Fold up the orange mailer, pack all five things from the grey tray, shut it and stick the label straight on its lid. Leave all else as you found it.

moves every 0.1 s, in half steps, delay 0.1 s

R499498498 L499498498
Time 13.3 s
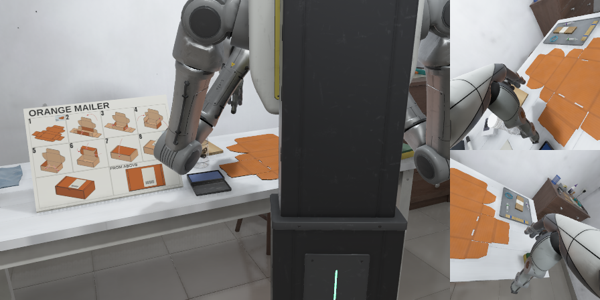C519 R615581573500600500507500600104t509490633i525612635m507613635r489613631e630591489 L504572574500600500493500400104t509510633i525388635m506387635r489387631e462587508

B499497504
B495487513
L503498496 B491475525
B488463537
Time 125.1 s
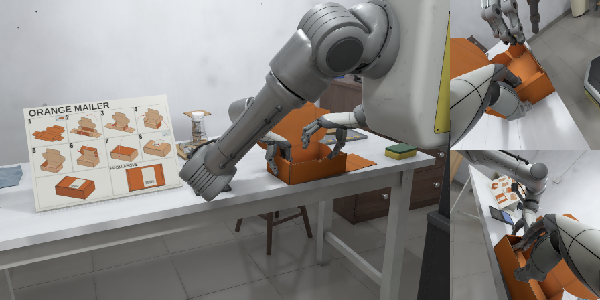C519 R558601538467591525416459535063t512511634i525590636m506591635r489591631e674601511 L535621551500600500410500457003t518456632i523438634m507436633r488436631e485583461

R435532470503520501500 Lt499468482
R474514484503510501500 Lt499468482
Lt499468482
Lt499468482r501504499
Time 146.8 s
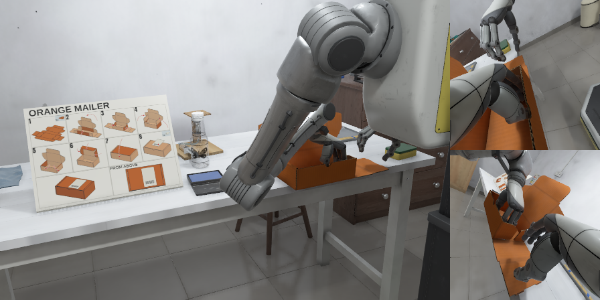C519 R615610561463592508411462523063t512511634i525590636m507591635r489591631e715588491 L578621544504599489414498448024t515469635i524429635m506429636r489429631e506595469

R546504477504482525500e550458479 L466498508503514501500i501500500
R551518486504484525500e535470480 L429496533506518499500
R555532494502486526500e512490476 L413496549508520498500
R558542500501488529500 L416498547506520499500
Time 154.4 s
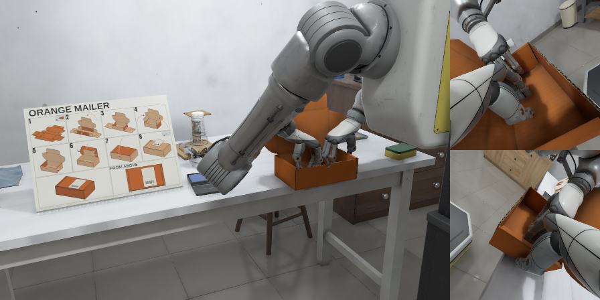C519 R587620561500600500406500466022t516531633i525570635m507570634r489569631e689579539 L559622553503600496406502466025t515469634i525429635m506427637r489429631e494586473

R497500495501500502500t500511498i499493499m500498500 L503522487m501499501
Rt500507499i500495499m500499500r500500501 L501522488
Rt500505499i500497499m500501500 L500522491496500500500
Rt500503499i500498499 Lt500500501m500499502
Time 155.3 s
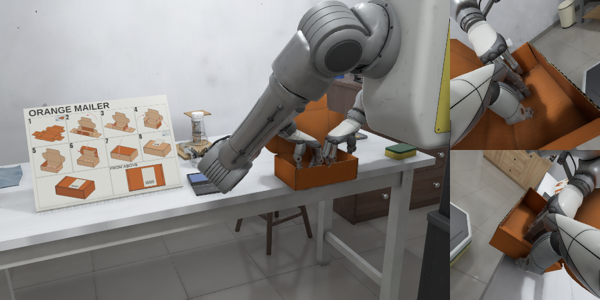C519 R587620561499600500406499466021t516532633i525569635m507569634r489568631e689580538 L559622553503600495406501467024t515469634i525429635m506428635r489429631e494585474

R504500500t502526491i498485495m499493498r500496499
R504500500t502526491i498484495 L499522489
R504500500t502526490i498484495m500493498r500495499
Rt502527490i498484495m500493498 Lm501500502
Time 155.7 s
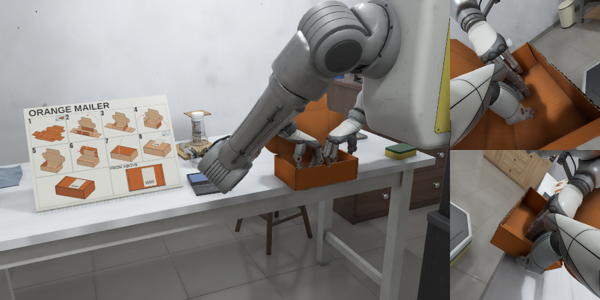C519 R587620561499600500406499465016t516535633i525566635m506567634r489567631e689579538 L559622553503600495406501467024t515469634i525429635m506428635r489429631e494585474

R502498499t502527489i498484494m500493498r500496499
R502498499t502527488i498485494m500494498r500496499
R500498500t501526488i498486495m500495499
R502498499t501527488i498485494m500494498
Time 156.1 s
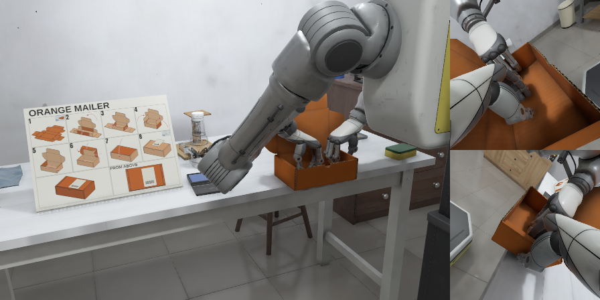C519 R588621561499600500406499466004t517541632i524561633m506562633r489562630e690579538 L559622553503600495406501467024t515470634i525429635m507430635r489429631e494585474

Rt501528487i498483493
Rt501529486i498481492m499492497r500497499
R500498500t501530485i498480492m499491496 Lm500500502
Rt501531484m500490496
Rt501533484i497479491m500490496r500496499 Lt500499500
Rt501534483m500489496
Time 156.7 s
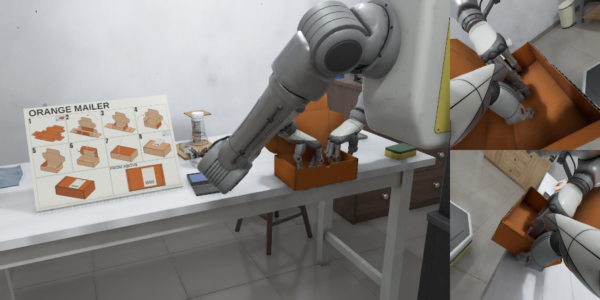C519 R589621562499600500406499466003t517542632i524561635m507561634r489562630e690579538 L559622553503600495406501467024t515470634i525429635m507429635r489429631e494585474

Rt501535482i495478490m499489495
R503502496t502537480i490479490r500496498
R502506499t502537480i493477489
R500510500t502537479m500488494r500495498 Lm500499502
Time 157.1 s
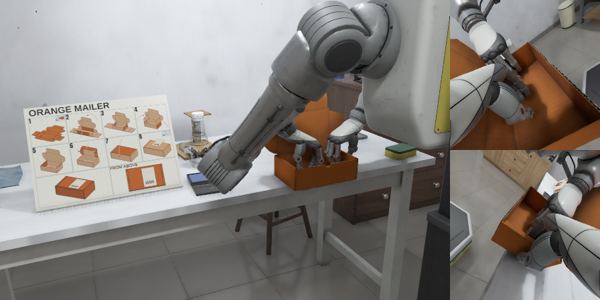C519 R589621561499600500406499466003t517542632i525561635m506561634r489562630e690579538 L559622553503600495406501467024t515470634i525429635m507429635r489429631e494585474

R502514499t502537480r500496499
R502516499t501537480
Rt501537480 Lt500498500
Rt505538479i496476488m498490495
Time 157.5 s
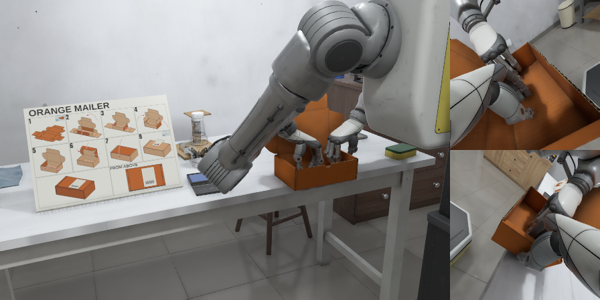C519 R588621562499600500406499466003t517541632i525560635m508561634r489561630e690579538 L559622553503600495405501467024t515470634i525429635m506429635r489429631e494585474

Rt505538478
Rt505537481i496477489m499490496 Lm500499501
Rt502519493i499489496m500495498r500498499
Rt500499500i501500500m501500500r501500500 Lt500498499
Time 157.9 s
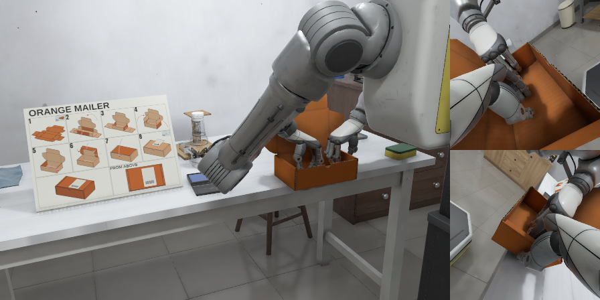C519 R588621562499600500406499465003t517541633i525561635m507561634r489561630e690579538 L559622553503600495405501467024t515469634i525429635m506429635r489429631e494585474

Ri499500500r500501500
Ri500501500m500501500
Rt500500499r500501500 Lm500500502
Rt500499500i500501500m500501500r500502500
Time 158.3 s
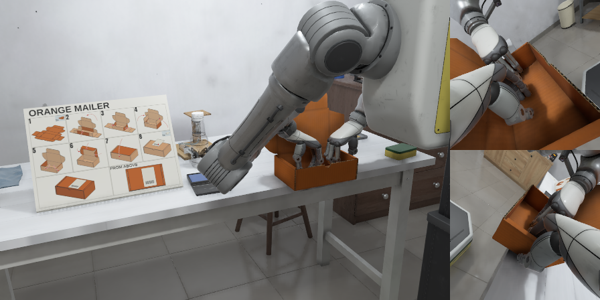C519 R589622562499600500406499466007t517539633i525563635m507563634r489563631e690580538 L559623553503600495405501467025t515470634i525429635m506429635r489429631e494585474

Rt499495500i500506500m500505500r500506500 Lt500498500
Rt499492501i500509499m500508500r500507500
Ri500510500m500507501
Rt499496501i500508500m499503501r500503501
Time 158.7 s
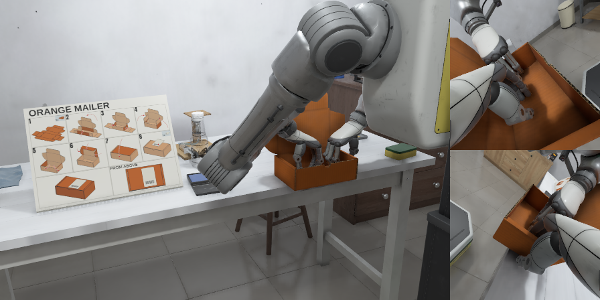C519 R589623562499600500406499466022t516532633i525570634m507570634r489570631e690580538 L559623553503600495405501467025t515470634i525429635m506429635r489429631e494585474

R499494498i500505501
R499482498
R497474499499500503500i500499501 Lt500497501
R496472497i500496500
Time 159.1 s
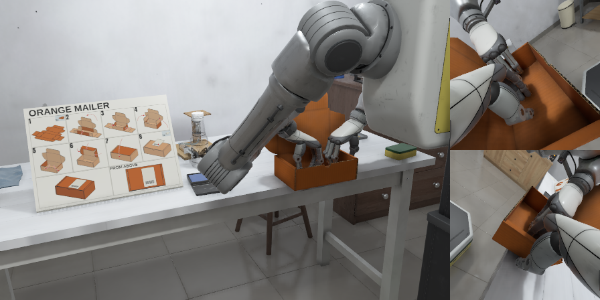C519 R589620561499600500406499466026t515531634i525575635m506571635r489571632e691579538 L559623553503600495405501467025t515470634i525429635m506429635r489429631e494585474

R498480496 Lm500500502
Lm500500502
hold
hold
R500470500499502503500 Lt500498499
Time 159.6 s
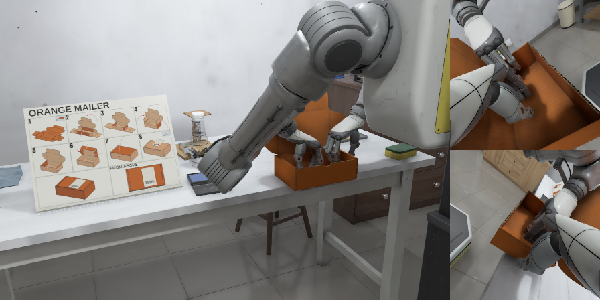C519 R589617561498600500406498466024t515531634i525571635m506571635r489571632e691578539 L559622553503600495405501467024t515469635i525429635m506429636r489429631e494585474

R502440499498502505500
R510432497496506506500
R518444495494510505500
R524466495493518504500
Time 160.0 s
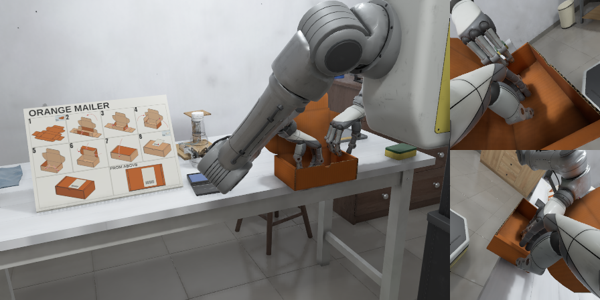C519 R590606561494600498405494469024t515531634i525571635m506571635r489571632e695574540 L559622553503600495405501467024t515470634i525429635m506430635r489429631e494585473

R527486495493524504500 Lt501497499
R518506495496518502500 Lm500499501
R505520497
R496528497499500498500e492516488 Lt501496500
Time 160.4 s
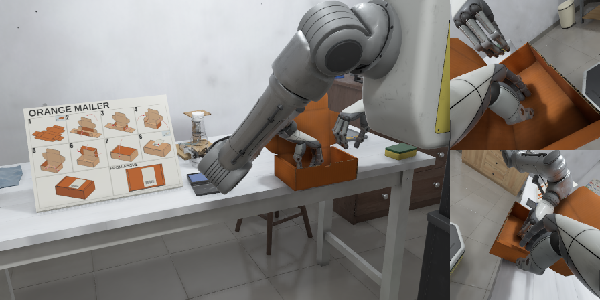C519 R594604560492600496402491482024t515531634i525571635m506571635r489571632e700576536 L559622553503600495406501467024t515470634i525429635m506430635r489429631e494585473

R495528498
R496530497 Lm500500502
R499538498
R502538499m500504504
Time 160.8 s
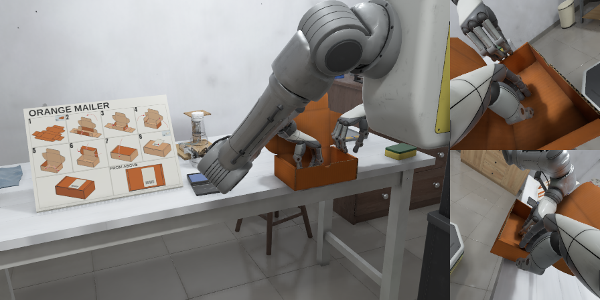C519 R593607559491599496402490481021t515531634i524568634m506567632r489570631e699578534 L559622553503600495406501467024t515469634i525429635m506429635r489429631e494585474

Ri501504502
Ri501505503m501507506 Lt500498500
Ri501506503m501508507r499502501 Lm501501502
Ri501507502m501509507
Ri500508502m500511507r499502501
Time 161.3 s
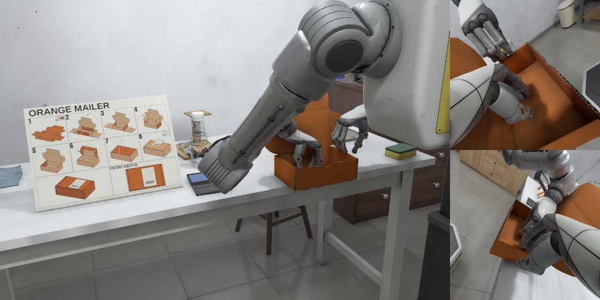C519 R593607560489599496402489481019t515531634i525567634m507566632r489571631e699578534 L559622553503600495406501467024t515469634i525429635m506429635r489429631e494585474

R509530500496500496500t500498501i500511503m500514508r500504501
R525508505486504503500t499494500i500513501m500520508r500508501 Lm501500501
R542482512473506509500t499493500i500505499m500524508r500511500 Lt500498499
R545464518468510516500i500500499m500522505r500506499
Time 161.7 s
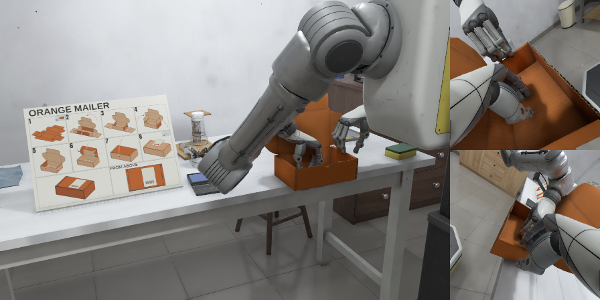C519 R595607560487599493402486483030t515528634i525578637m506571635r488575632e701577533 L559622553503600495406501467023t515469634i525429635m507429635r489429631e494585474

R539458519468514516500i500498499m500508500r500501499
R531466518469518514500m500492497r500498500 Lm500499502
R526480520471522513500m500488496
R522486522472522512500m500491497 Lt500498500
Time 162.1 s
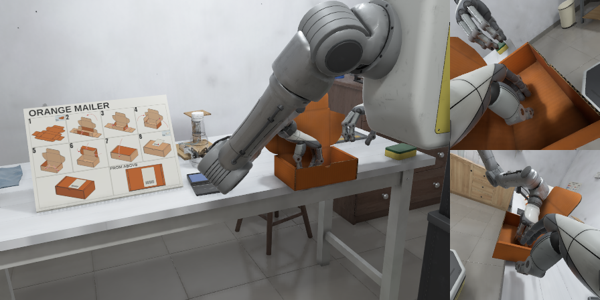C519 R603599563474593473404472497043t514523634i525578635m507588638r488580631e709573530 L559623553503600495406501467023t515469634i525429635m507430635r489429631e494586473

R522490522471524510500
R522490520471524510500m500498500
R521492519471524510500m500499500 Lm499498502
R518492522471524510500
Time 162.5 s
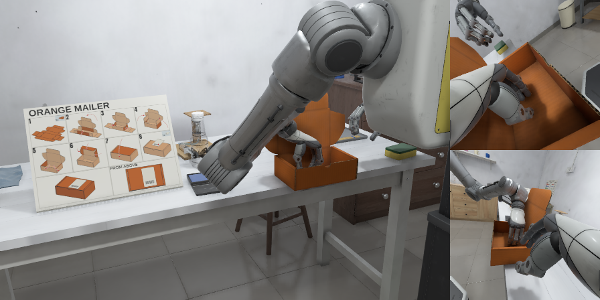C519 R608596568459581458409466523039t514523634i525578635m506578636r488579631e714574524 L559623553503600495406501467023t515469634i525429635m507430635r489429631e494585473

R514494524472524512500
R507494528472524512500 Lt500498501
R499498530473522509500 Lm500498503
R491500536473524509500
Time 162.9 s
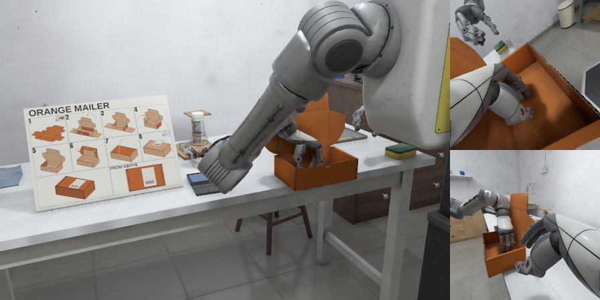C519 R610594573445567451418466546039t514523634i525578635m506578635r488579631e714577521 L559622553503600495405501467023t515469634i525429635m506430635r489429631e494585474

R486500539472524512500 Lt500499500
R482500540472524512500 Lm500497502
R481500539474524511500
R481502539473524509500 Lt500499500
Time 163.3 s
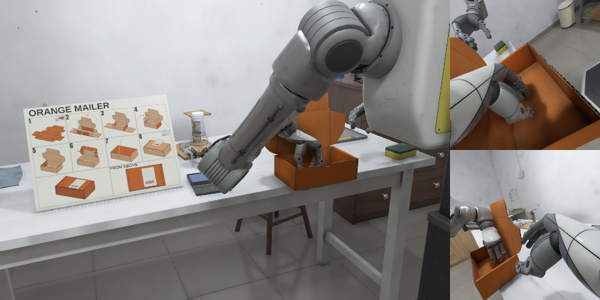C519 R607593582431552449430471566039t514523634i525578635m506578635r488579631e709580521 L559622553503600495405501467023t515469635i525429635m506430635r489429631e494585474

R483502538473526509500
R480502537474526511500
R478502531474524511500 Lt500500499
R468502521472524512500
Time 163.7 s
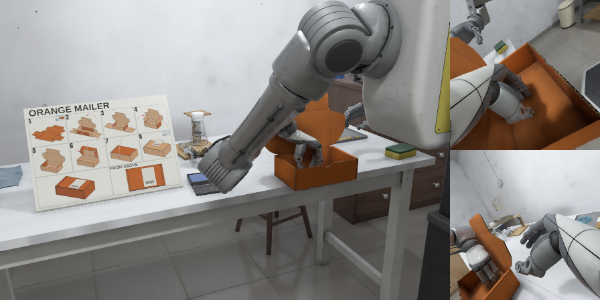C519 R603593591419536454446482582039t514523634i525578635m506578635r488579631e706583521 L559622553503600495405501467023t515469634i525429635m506430635r489429631e494585474

R458502510471526510500 Lm500496502
R448502499473526509500
R444502486476522510500 Lt500499501
R456500471486514507500 Lm500496503
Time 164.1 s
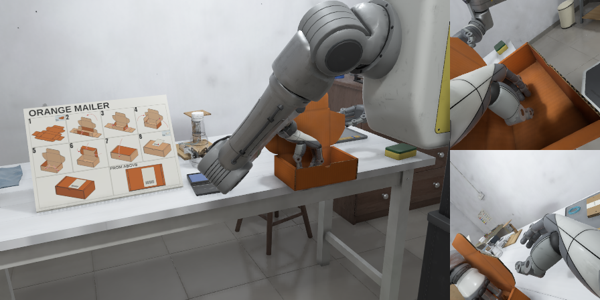C519 R595593593410522462460495592039t514523634i525578635m506578635r488579631e704585519 L559623553503600495405501467024t515469633i525429635m506430635r489429631e494585473

R474500457495506503500 Li499501500
R486500451 Lm500496503
R492500448 Lt500501500
R486500451
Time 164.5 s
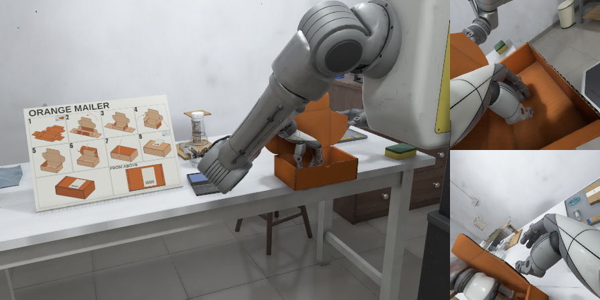C519 R588593586407517466466500594038t514524634i525578635m506578635r488579631e703588514 L559622553503600495405501467023t515469634i525430635m506430635r489429631e494585474

R477500455
R464500464t499494501
R454500472500500500500t499492501 Lt500500501
R450500476t499492501 Lm500495503
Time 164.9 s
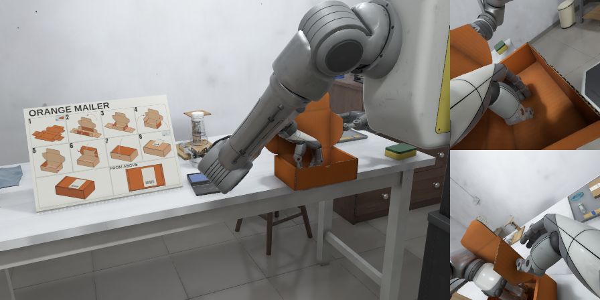C519 R585593577407517467466500594034t515528633i525578635m506578635r488579631e702592508 L559623553503600495406501467023t515469634i524430635m506430635r489429631e494585474

R452500480
R470500488 Lm500495503
hold
R497500499t500501501 Lt500502500m500495503
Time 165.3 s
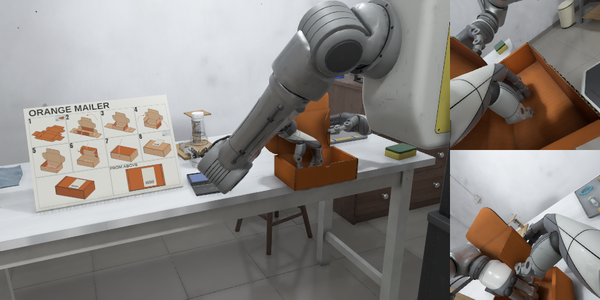C519 R576593574407517466466500594042t514520634i525578635m506578635r488579631e694597505 L559622553503600495405501467022t515468634i524430635m506430635r489429631e494585474

hold
Rt500501500i500499500m500498500r500498500
Ri500496500m500495500r500495500
R496500497t500501499i500496500m500495500r500495500
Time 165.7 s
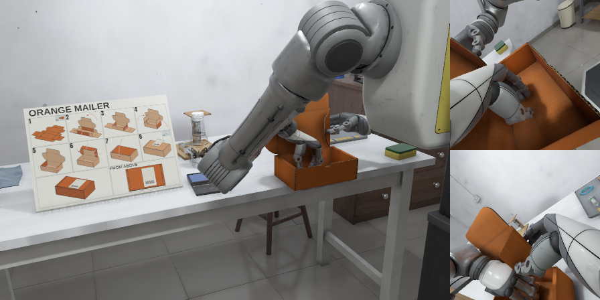C519 R576593574407517466466500594041t514520635i525578635m506577635r488578631e694597505 L559623553503600495406501467023t515469634i524430635m506430635r489429631e494585474

Ri500496500m500495500r500495500 Lt500502501
R496500497i500496500m500495500r500495500 Lm500494504
R496500497i500496500m500495500r500495500
R496498497i500496500m500495500r500495500
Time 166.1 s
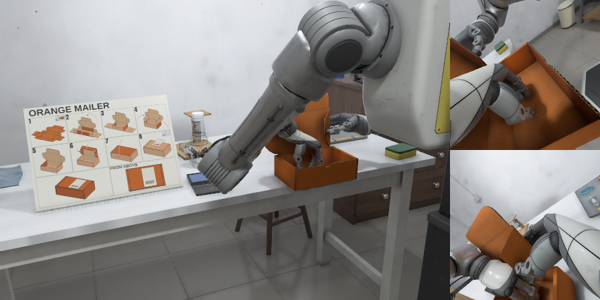C519 R576593573407517466466500594034t514521634i525572635m506570636r488571631e693597504 L559622553503600495406501467023t515469634i524430635m506430635r489429631e494585474

R495498498i500496500m500494500r500495500
R495500498i500495500m500494500r500495500 L497516490m501493503
R496500497i500495500m500497500r500495500 L490482480504498500500
Ri500495500m500500499r500495500 L481442467510498497500
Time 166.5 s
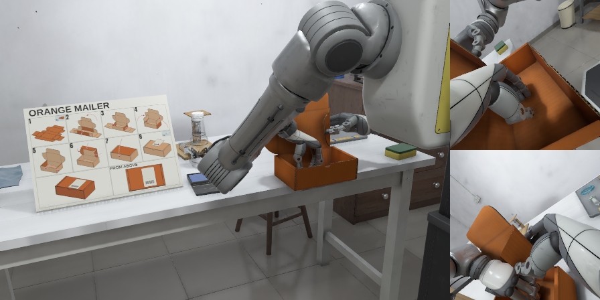C519 R575593573407517466466500594029t514520634i525567635m506564636r488565631e693598504 L559622552503600495406501467024t515469635i524430635m506428636r489429631e493586472

Ri500495500r500494500 L471414461510498493500t500500499m500500499
Rt501511499i499496499m500496499 L460412457506498490500m499505498
Rt503530493i498488495m500491497r501496498 L442432455502494486500t500499500m499505498e453480447
Rt505544484i497480490m499487495r501494498 L424450456495488482500e454482431
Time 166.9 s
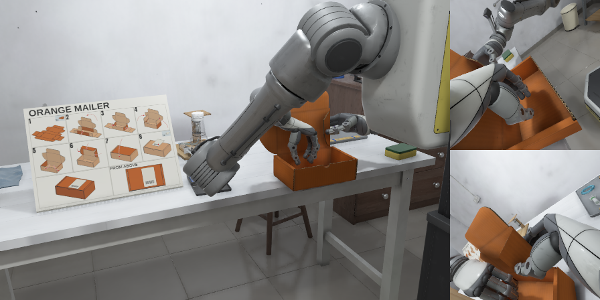C519 R575593573407517466466500594027t514520634i525563636m506563635r488560632e693598504 L553608545507600502406507466026t515470634i524430635m507426637r489429631e485583465

Rt504539483i497478489m499488494r500494497 L412470455490484480500e456480421
Rt502530486i496477489m499486494 L413486456490484480500e462480425
Rt501529486r500496498 L445496472494490488500
Rt501531485i497476488m501486494 L481498489496496496500
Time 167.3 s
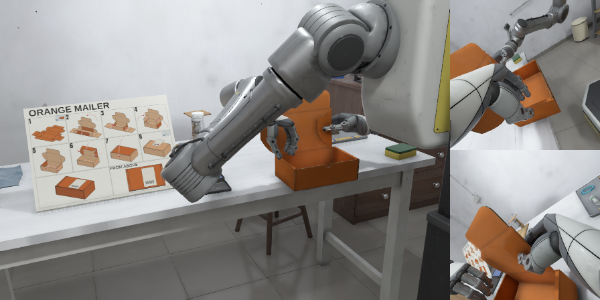C519 R575593573407517467466500594001t517538631i523557633m504555633r488554629e693598504 L535600535522598499413519455024t515470635i524430635m506429636r489429631e475578447

Rt502534484i496476488m502485494r500499500
Rt501534483i496476488m503486493
Rt501535483i495477488r500499500
Rt501536483i495478488
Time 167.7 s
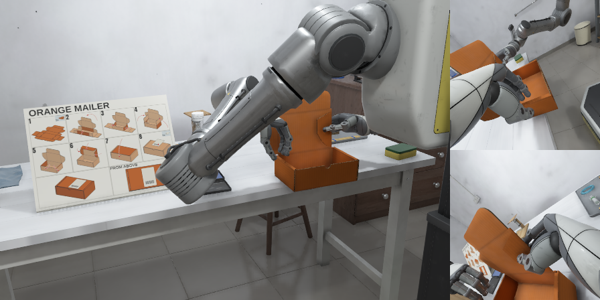C519 R575593573407517467466500594001t516537632i524555634m505553634r488553629e693598504 L534600535523597498413519454024t515469635i524430635m506429636r489429631e475578447

Rt500535483
R503498496t500535483r500498499
Rt500535483
Rt499535483
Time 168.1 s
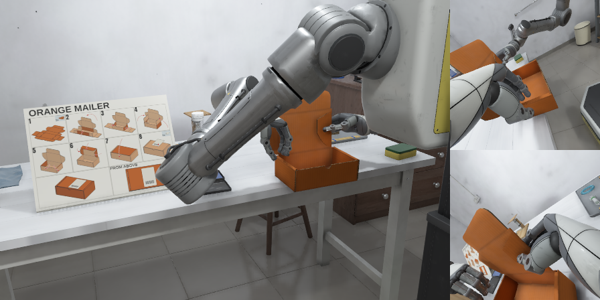C519 R575593573407517467466500594001t516537632i524555634m505553634r488553630e693598504 L534600535523597498413519454024t515469635i524430635m506429636r489429631e475578447

Rt499535483
Rt499535483
R505500511t498535483r501497499 L501498506498496496500
R512500532t498535483 L501494524495490489500
R516498550t498535483 L501492538492484484500
R517498556500498500500t497535483 L500492540491484482500
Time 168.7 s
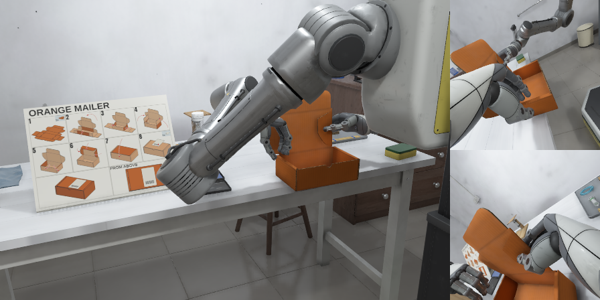C519 R576593576407517467466500594001t516537632i524555634m505553634r489553630e694597507 L534600537526596497415521451024t515469635i524430635m506429636r489429631e476579448

R518498554t497535483m500486491 L499492538491484482500
R520498553t497535483 L499492538491482482500
R518498554t496535483 L499492538491482482500
R518498554t496535483m499487492 L499492538492482484500
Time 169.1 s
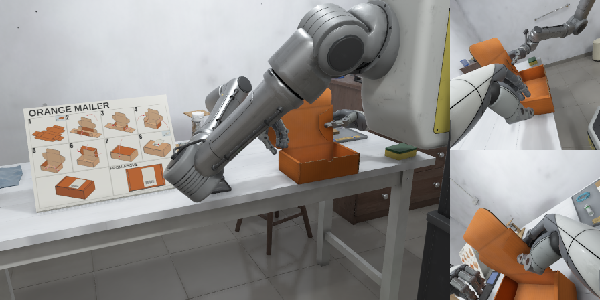C519 R580593588408517466465500594001t516537632i524554634m506553634r489553630e697590518 L534598546540592494426528439024t515469635i524430635m506429636r489429631e478580453

R518498554t496535483 L499492538492484484500
R518498554500498500500t496535483i495479488 L500494536491484482500
R518498554t495535483 L498494537491482482500
R518498554t495535483 L499492538492482484500
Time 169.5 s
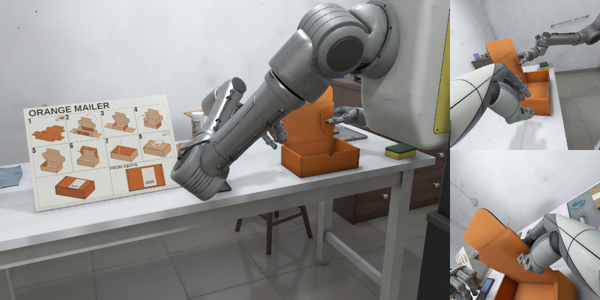C519 R583593600408516465464500593001t516537632i525554634m507553634r489553630e696586526 L535597555552585493438532429024t515469635i524430635m506429636r489429631e481582458

R514498540t495535483i495480489 L501492529494486488500
R507498519t495535483 L500496513
R501498502t494535483
Rt494535483
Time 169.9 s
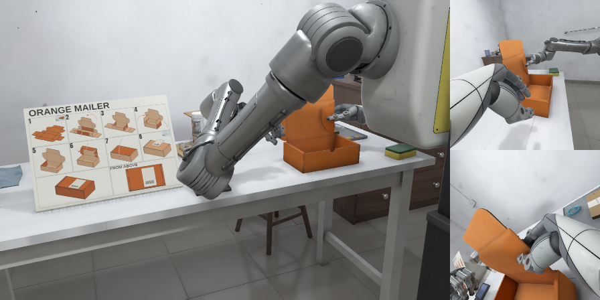C519 R586593609408516465464500593001t516537632i524554634m507553634r489553630e693584530 L535595561560580494448533421024t515469635i524430635m506429636r489429631e484583461

Rt494534483
Rt496518493i498489495m499493496r500498499 L496498504497496495500
Rt500501500i500499500m500499500r500499500 L488498515492486484500
Rt500499500i500501500m500501500r500501500 L481498525489480479500
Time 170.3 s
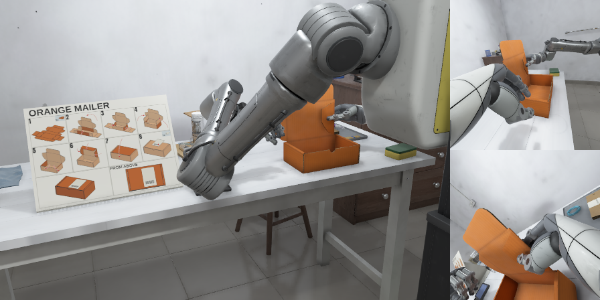C519 R586593608408517465464500593002t516536632i525555634m507553634r489553630e693584530 L534595562563578494451534420024t515469635i524430635m506429636r489429631e484583461

L479498529488478477500
Ri500501499m500501499r500502500 L480498528488478477500
Rt500500499i500501500m500501500r500502500 L482498527488478477500
R515496499503500496500t499496500i500505500m500505500r500506500 L480498526488478477500
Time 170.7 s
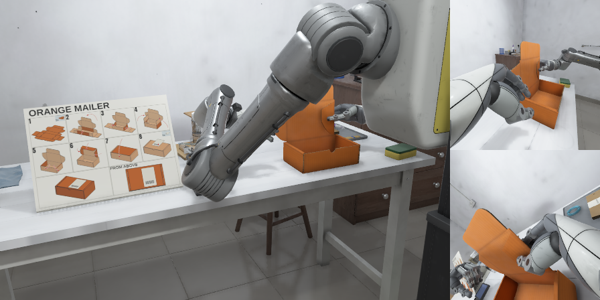C519 R586593608408517465464500593006t516534633i525557634m507555634r489554630e693584530 L531595569576565499470533410024t515469635i524430635m506429636r489429631e487586461

R543494501504500491500t499492501i500514500m500513500r500513501 L480498526488478477500
R564492502506502486500t498489502i500519500m500517500 L482498527488478477500
R571492502505502484500t498486501i499518500m499519500r500513501 L484498526488476477500
R568492506506500481500i500511501m499514501r500512500 L481498525488476477500
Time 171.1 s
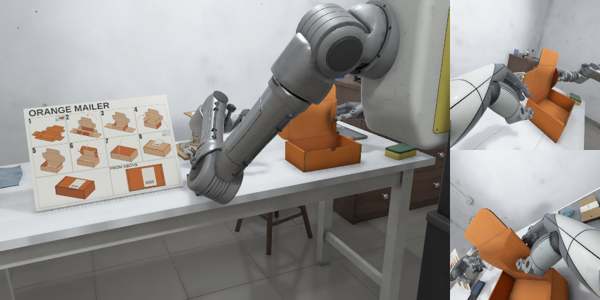C519 R596592609409525466465500594033t514524634i525574635m507571635r489567631e702580529 L527594575586551506491527404024t515469635i524430635m506429636r489429631e490588462

R566490507508500480500t499492500i500508501m500510501r500513500 L481498525488478477500
R550492506506500486500t499492500i500508500m500509500r499514500 L486498521491484482500
R525494501r499511500 L493498508495490491500
Rt500498500i500504500m500504500 L498498501499496498500
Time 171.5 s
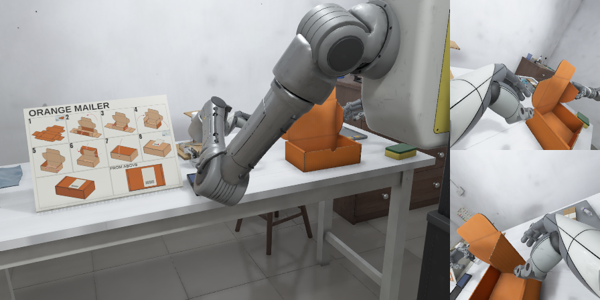C519 R608592611413537468465500594058t512512634i525586635m507586635r489584631e710574529 L524593581591539515507520402024t515469635i524430635m506429636r489429631e493589462

Rt500501500
R499498498t500502500 L501498497
R515498481502502495500t501505500i500496500m500496500r500496500 L500498500499500498500t500503500i500497500m500498500r500497500
R545498448504504487500t501508500i500492500m500493500r500493500 L501498506498496496500t499506500i500493500m500494500r500494500
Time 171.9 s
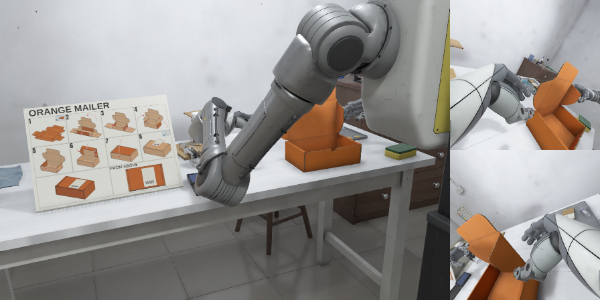C519 R608591610413537468465500594060t512512634i525588635m507588635r488588631e711574527 L523593581591538516509519402024t515470635i524430635m506429636r489429631e493589462

R552500418509504478500t502510500i500490500m500490500r500490500 L501498511497494495500t499507500i500493500m500493500r500493500
R534504402511502472500t502511500i500489500m500490500r500489500e563478439 L503498510496494493500
R503506404511500468500t502510500i500495500m500495500r500496500e532500448 L500500513496494493500
R480508420511500465500t501504500i500495500m500495500r500496500 L496502515496494493500
